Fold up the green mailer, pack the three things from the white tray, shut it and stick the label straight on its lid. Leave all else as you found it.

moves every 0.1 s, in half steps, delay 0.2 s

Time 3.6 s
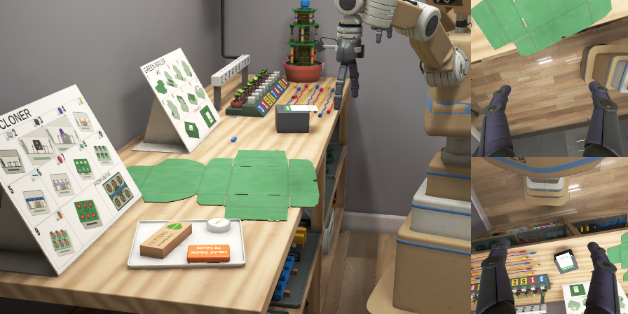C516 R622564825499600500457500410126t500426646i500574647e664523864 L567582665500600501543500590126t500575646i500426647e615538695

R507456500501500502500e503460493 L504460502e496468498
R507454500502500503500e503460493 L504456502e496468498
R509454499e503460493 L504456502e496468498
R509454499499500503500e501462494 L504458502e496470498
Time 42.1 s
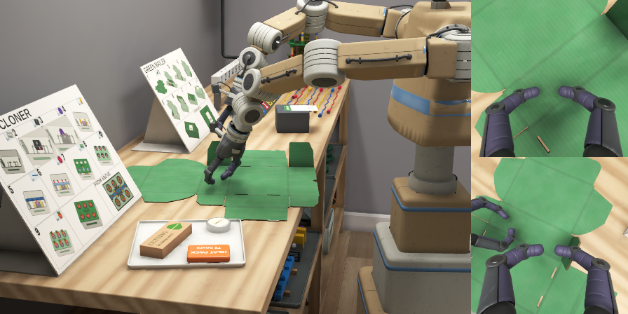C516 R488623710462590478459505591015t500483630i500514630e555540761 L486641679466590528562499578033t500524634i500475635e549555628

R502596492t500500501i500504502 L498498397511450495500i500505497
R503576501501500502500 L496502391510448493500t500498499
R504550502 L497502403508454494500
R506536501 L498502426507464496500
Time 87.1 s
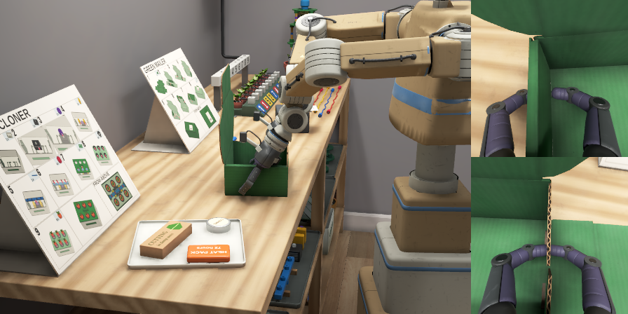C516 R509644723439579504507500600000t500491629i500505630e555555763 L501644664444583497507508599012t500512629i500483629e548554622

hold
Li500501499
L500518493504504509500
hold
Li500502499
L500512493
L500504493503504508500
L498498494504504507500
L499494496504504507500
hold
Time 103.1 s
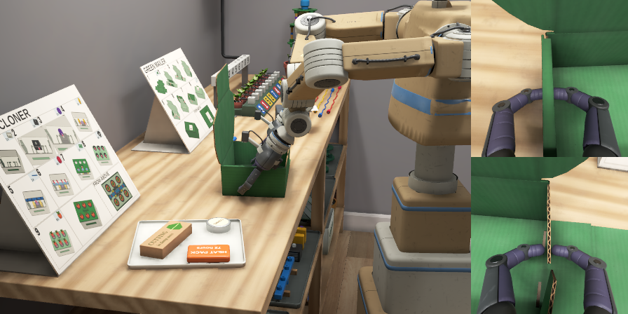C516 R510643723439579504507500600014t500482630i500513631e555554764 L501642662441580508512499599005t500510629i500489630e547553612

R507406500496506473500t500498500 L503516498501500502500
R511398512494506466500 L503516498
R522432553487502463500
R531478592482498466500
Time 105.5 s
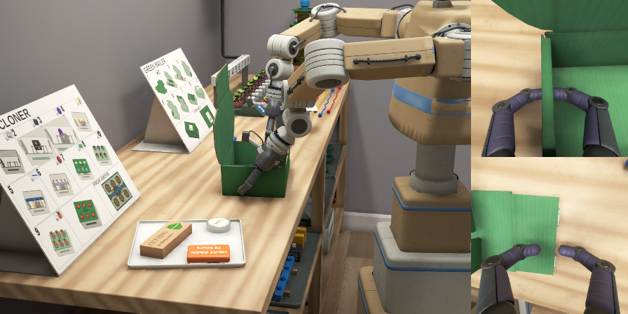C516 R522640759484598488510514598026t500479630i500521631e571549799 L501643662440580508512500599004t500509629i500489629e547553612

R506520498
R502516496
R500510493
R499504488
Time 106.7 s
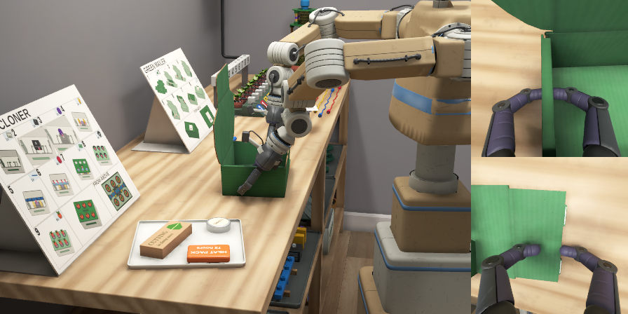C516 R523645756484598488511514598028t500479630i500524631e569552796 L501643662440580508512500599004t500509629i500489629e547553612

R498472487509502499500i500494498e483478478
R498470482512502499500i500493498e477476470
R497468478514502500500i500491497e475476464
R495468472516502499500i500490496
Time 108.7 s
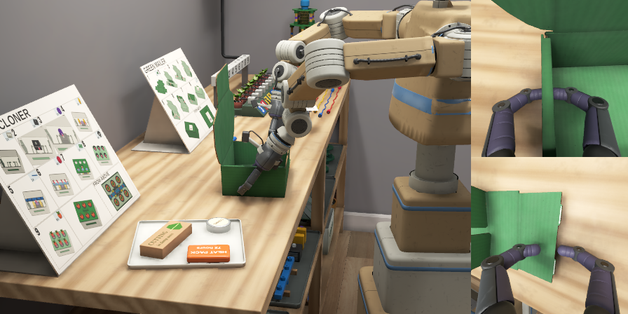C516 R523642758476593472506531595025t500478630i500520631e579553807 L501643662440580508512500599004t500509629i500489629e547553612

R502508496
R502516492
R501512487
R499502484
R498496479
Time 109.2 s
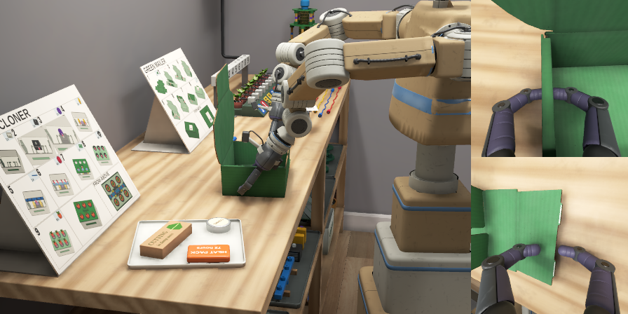C516 R523644758476593472506531595025t500478630i500521631e579554807 L501643662440580507512500599004t500509629i500489629e547553612

R498492479
R499484481501500504500
R499476481501500509500
R499464477
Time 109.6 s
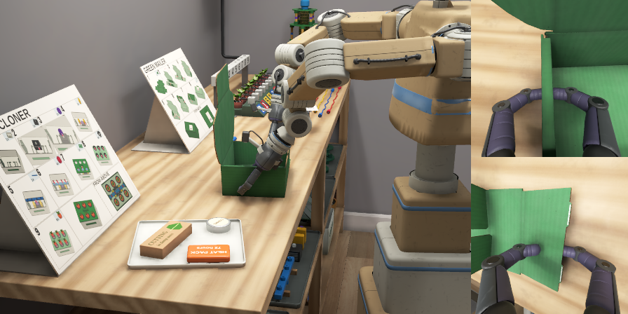C516 R523644754476593472506530595026t500478630i500521631e577554805 L501643662440580508512500599004t500509629i500489629e547553612

R499452470
R496444462
R496440455
R494442448504500499500
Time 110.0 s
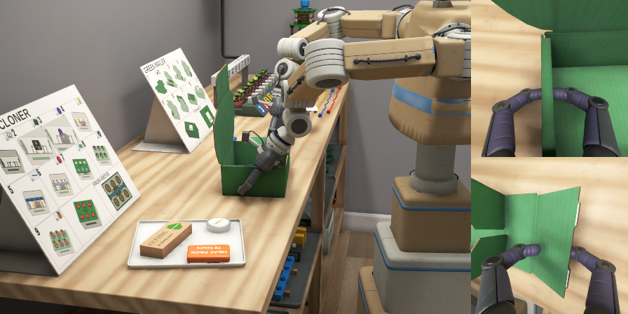C516 R522637749473592472505530595026t500478630i500522631e577551805 L501643662440580507512500599004t500509629i500489629e547553612

R494446441509502499500e459458450
R492450431509502499500
R490454422508502497500i500497499
R489466416508502497500
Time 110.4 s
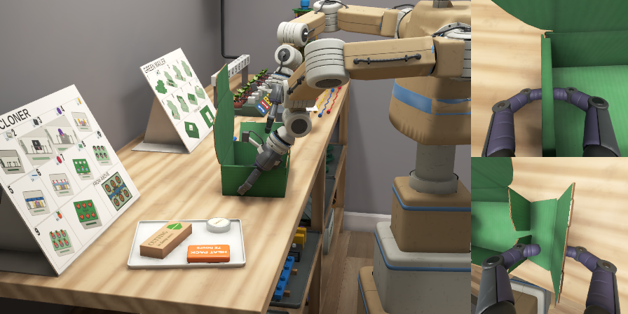C516 R521625739472593475506527596028t500479630i500523631e570544798 L501643662440580507512500599004t500509629i500489629e547553612

R488478407509502499500
R489494406509502499500i500497500
R491498419509502499500t500497500i500501500
R499480481509502499500
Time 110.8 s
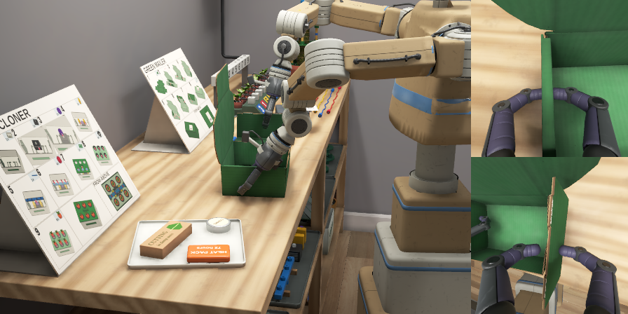C516 R518618722474595481508521597026t500478630i500522630e561538780 L500643662440580508512500599004t500509629i500489629e547553612

R507456549507502500500t500494500i500505500
R513450580t500489504i500516507e530452559
R517454585498500497500t500489506i500518508e541456574
R516466588492498496500t500492504e546482585
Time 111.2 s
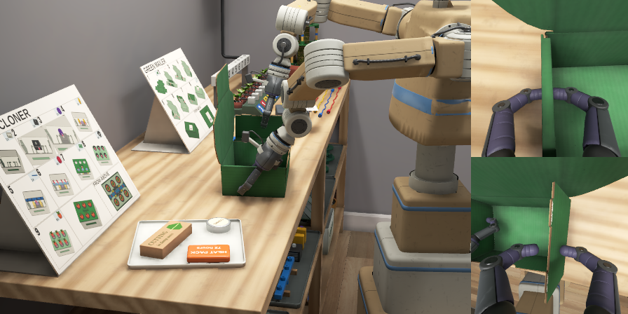C516 R518613717474596488509515598032t500475630i500524631e558534772 L500643662440580508512499599004t500510629i500489629e547553612

R515480594488496496500i500503501
R516500598486496497500t500499500i500498499
R516518598484496501500i500497499
R513524598482496502500
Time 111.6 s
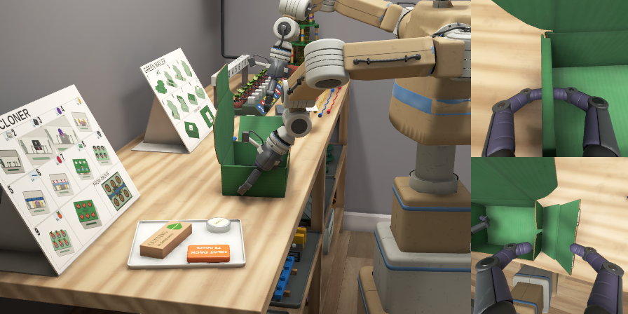C516 R521606737476595482508520598060t500464635i500540638e569529791 L500643662440580508512500599004t500509629i500489629e547553612

R512526593484496501500t500499501
R510528568488498501500i500499500
R508528540494500502500t500499501
R503516515498500501500
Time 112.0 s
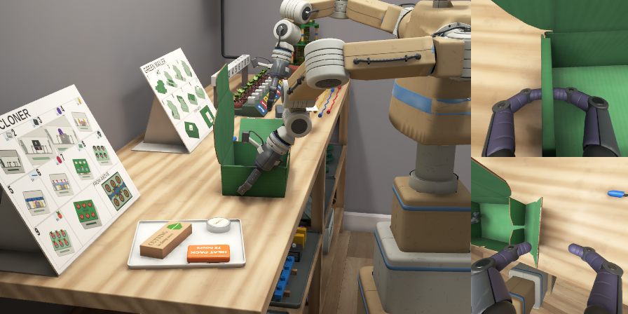C516 R523611758476592470505532594057t500464636i500538637e584537809 L501643662440580507512500599004t500509629i500489629e547553612

hold
hold
hold
R500512490
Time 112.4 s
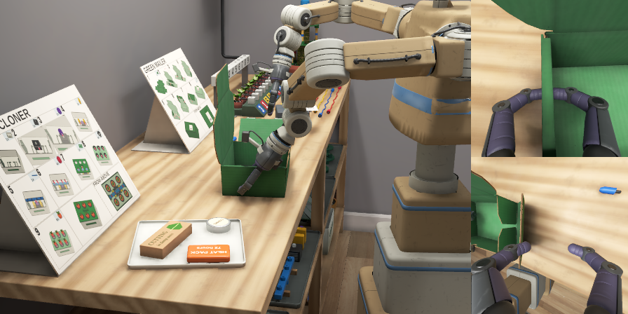C516 R524615764476591467505535593058t500463636i500537637e588540813 L501643662440580508512500599004t500509629i500489629e547553612

R500530483
R500544486
R500546490
R499526477497498502500
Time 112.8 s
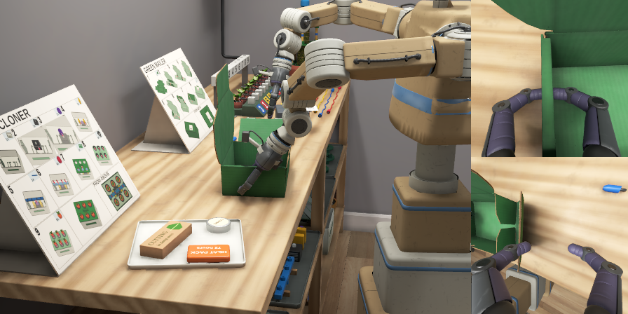C516 R524619762476591467505535594058t500463636i500537637e586541812 L501643662440580507512500599004t500509629i500489629e547553612

R497500456493498504500
R495484446
R495478446499500503500
R490476446499500506500
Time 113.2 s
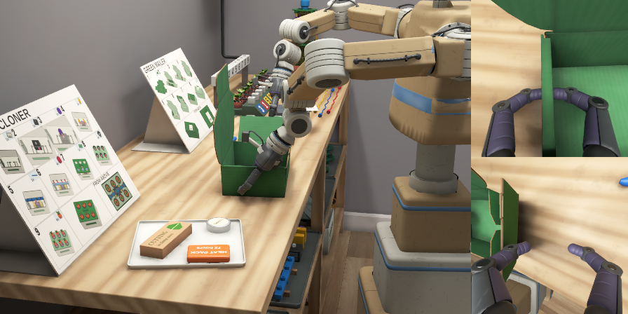C516 R523625757475590464503538593058t500463636i500537637e584545811 L501643662440580507512500599004t500509629i500489629e547553612

R486478444498500511500
R482480427499498513500
R479484408500498510500t500499501
R477498402500500510500
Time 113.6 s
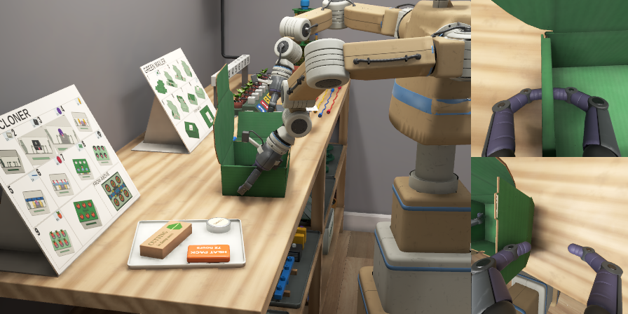C516 R521620745471588463502539592058t500463636i500537637e579544807 L500643662440580507512500599004t500509629i500489629e547553612

R479512408501500512500t500499501
R482526423503502512500e455512441
R483532439508504512500e460512440
R489538462517506510500t500496501
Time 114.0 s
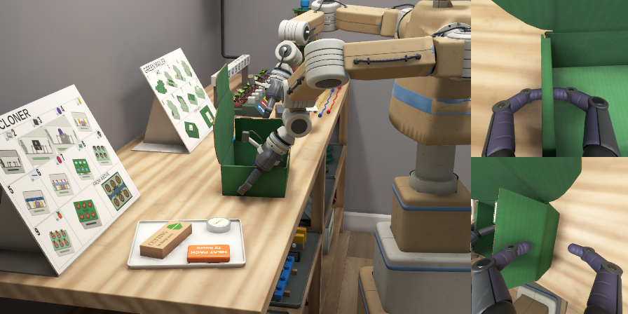C516 R516620725464586463498539592057t500464637i500537637e569545795 L500643662440580508512500599004t500509629i500489629e547553612

R491540480523510509500t500500499i500497497
R489538491527512508500t500502499i500497499
R489538498532514507500t500507498i500491498
R488536501527514508500i500493499
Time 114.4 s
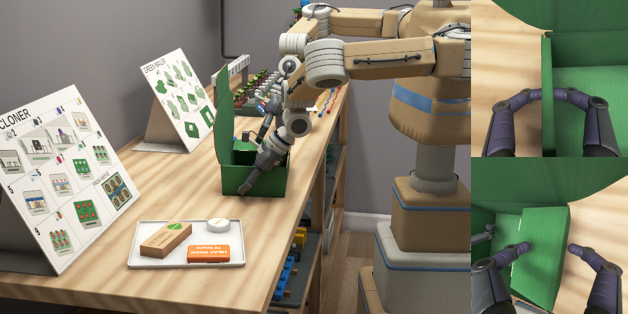C516 R512628716456586474500528596058t500462637i500536637e560548782 L501643662440580508512500599004t500509629i500489629e547553612

R488532503523512509500t500504499i500496499
R488526508518508505500
R491522508513506501500t500501499
R491514508509506499500i500499499
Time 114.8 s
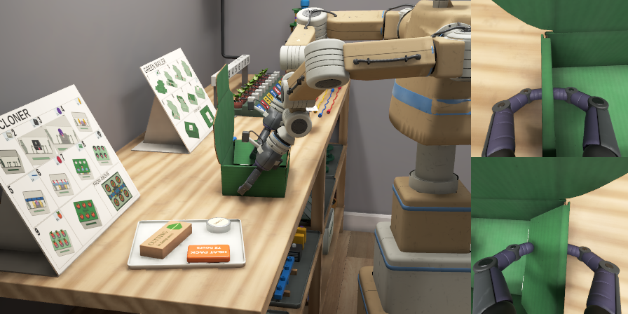C516 R509636717450586496508510599046t500468635i500530635e556550766 L501643662440580508512500599004t500509629i500489629e547553612

R491508508t500502499
R495504506504502499500t500502498i500499498
R497500507506502501500i500499498
R499498506505502504500t500502498i500499498
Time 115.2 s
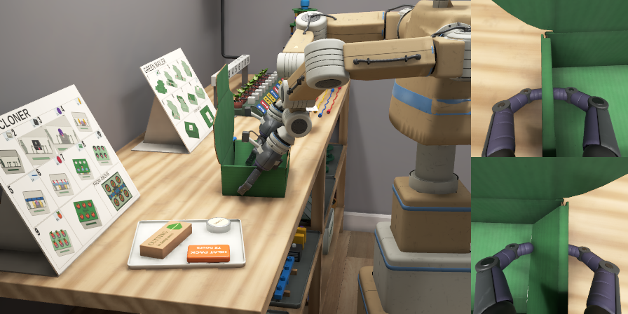C516 R507640719450587503512503599045t500467634i500529634e555553761 L501643662440580508512500599004t500510629i500489629e547553612

R502500506502502506500t500504497i500496496
R502502506502500506500t500506496i500495496
R502502506502500506500
R503502505504500507500t500505498
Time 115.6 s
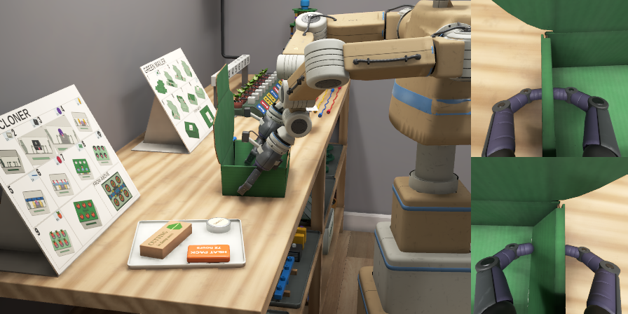C516 R506641720448585507513500599042t500468632i500527631e555553760 L500643662440580508512500599004t500510629i500489629e547553612

R502502503507500507500t500507498i500496499
R503500501506500505500i500495499
Rt500506499i500495499
Rt500507498i500495499
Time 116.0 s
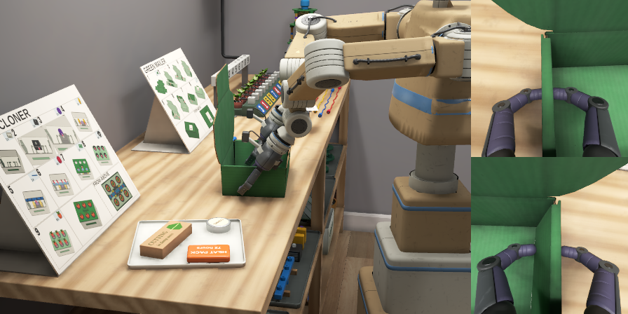C516 R506641721444582509513498599033t500473629i500523628e555554759 L500643662440580508512500599004t500510629i500489629e547553612

Rt500508498i500495499
Rt500509497i500494498
Rt500510497i500494498
R499494503t500510497i500493498
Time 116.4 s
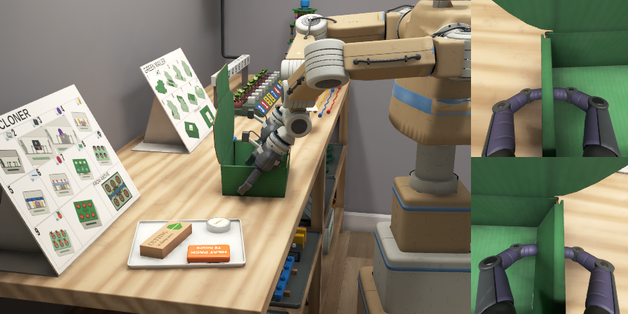C516 R506641721443582510513497599025t500475630i500517627e554554758 L501643662440580508512499599004t500510629i500489629e547553612

R500490500500500500500t500511496
R500490500i500492496
R499492503t500513494i500488495
R499494503i500487494
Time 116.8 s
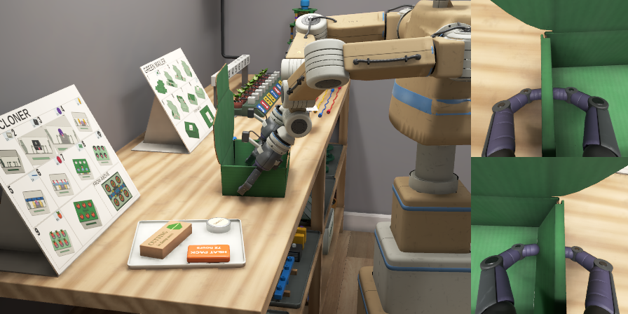C516 R506640720443582510513497599023t500477630i500517628e554554758 L500643662440580508512499599004t500510629i500489629e547553612

Rt500513494i500486493
Rt500513494
Ri500485492
Rt500514493i500484491
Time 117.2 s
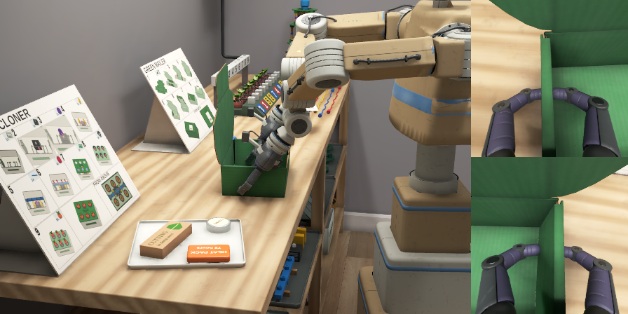C516 R506640720443582510513498599020t500479630i500516629e554553758 L500643662440580508512499599004t500510629i500489630e547553612

Ri500483491
hold
Rt500512493i500482490
Rt500512494i500482490
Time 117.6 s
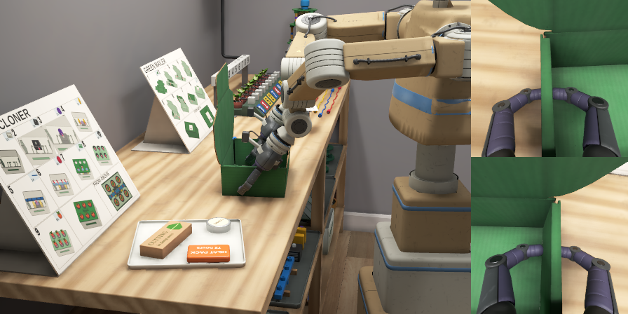C516 R506640721443582510513497599012t500484629i500513628e554553758 L500643662440580508512499599004t500509629i500489629e547553612

Ri500483491
Rt500506497i500487494
Rt500502499i500491497
Rt500501499i500495498
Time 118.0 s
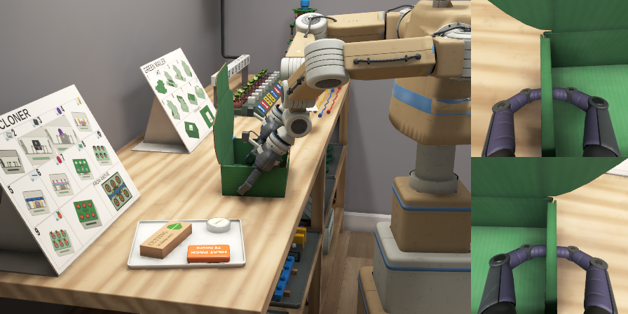C516 R506640722443582510513497599005t500489628i500511627e554553759 L500643662440580508512499599004t500509629i500489629e547553612

R500500490t500500499i500498499
R499504488498498501500t500499499i500501499
R500508490i500500499
R501508494t500499500
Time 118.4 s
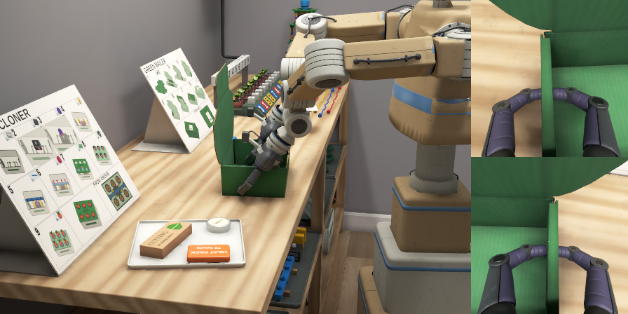C516 R506640721443582510513497599007t500489628i500513629e554554758 L500643662440580508512499599004t500509629i500489629e547553612

R501504494
hold
hold
Rt500503502i500503503
